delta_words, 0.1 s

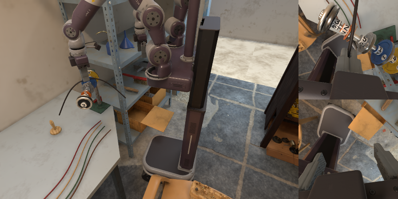R -61 460 1059, 0 100 0, -29 0 96, 94. L -314 432 719, -2 100 -1, -49 0 87, 5. Base. Camera 1599, -2 62 78, 100 3 0

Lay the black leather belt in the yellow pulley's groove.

R right 0 tipaway 0 L left 11 up 6 away 52 tipaway 1 cw 7 close 5 B500500500
